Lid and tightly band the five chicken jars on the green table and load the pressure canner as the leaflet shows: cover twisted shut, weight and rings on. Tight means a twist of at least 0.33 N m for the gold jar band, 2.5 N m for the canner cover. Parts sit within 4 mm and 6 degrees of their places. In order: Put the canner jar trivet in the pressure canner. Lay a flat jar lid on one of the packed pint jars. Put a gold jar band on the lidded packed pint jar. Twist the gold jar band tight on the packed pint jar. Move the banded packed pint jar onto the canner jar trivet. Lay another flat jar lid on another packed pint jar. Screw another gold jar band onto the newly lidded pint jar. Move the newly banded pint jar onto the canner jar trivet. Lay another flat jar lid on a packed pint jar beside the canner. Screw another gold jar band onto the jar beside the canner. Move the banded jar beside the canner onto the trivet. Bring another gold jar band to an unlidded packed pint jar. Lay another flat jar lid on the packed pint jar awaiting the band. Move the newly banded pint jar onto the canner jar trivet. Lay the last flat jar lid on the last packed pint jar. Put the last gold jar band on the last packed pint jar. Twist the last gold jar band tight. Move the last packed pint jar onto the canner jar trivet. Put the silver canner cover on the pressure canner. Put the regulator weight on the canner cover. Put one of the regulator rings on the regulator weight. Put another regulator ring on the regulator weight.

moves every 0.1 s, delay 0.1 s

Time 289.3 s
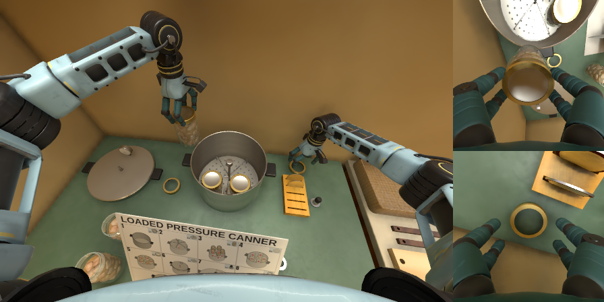C553 R585656351500600500402500480076t518454631i519546631m481546631r481454631e604577280 L472588350500600501462500407059t519537630i519462631m481461631r481537631e417546299 E500553

L535496479500506500500
L519497487
L508497493500502499500
hold
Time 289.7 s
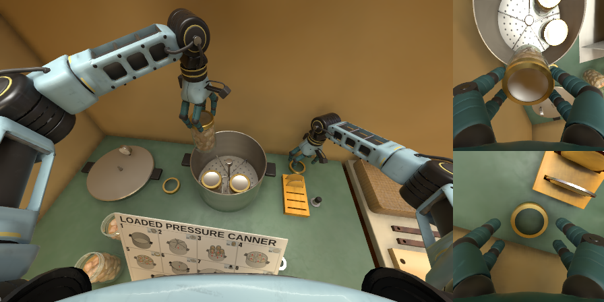C553 R585655351500600500402500480076t518454631i519546631m481546631r481454631e604577280 L483587344499600500456500410059t519537630i519462631m481461631r481537631e421545300 E500553

hold
hold
hold
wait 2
R500499498
